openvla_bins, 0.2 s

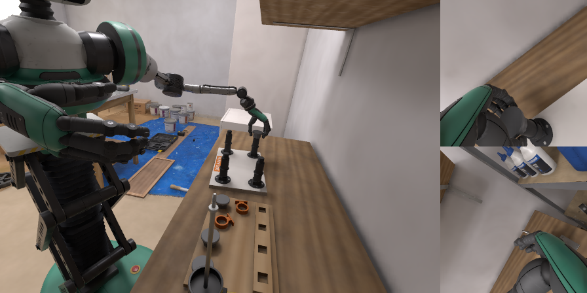R -144 -55 309, 72 -21 67, 59 68 -43, 96, tips 15 -12 123, 21 106 124, 4 106 125, -13 107 122, -28 104 102. L 187 -59 1044, -9 90 42, -98 -14 10, 46, tips 15 -16 124, 21 -77 125, 4 -78 125, -13 -79 122, -28 -80 110. Base. Camera 503, 9 -90 -42

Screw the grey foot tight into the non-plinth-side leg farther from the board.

128 128 128 128 128 128 255 128 128 128 128 128 128 128 128 128 128 128 128 128 128 128 128 127 128 134 76 104 125 128 128 128 128 128 128 128 128 128 128 128 128 128 128 128 128 128 128
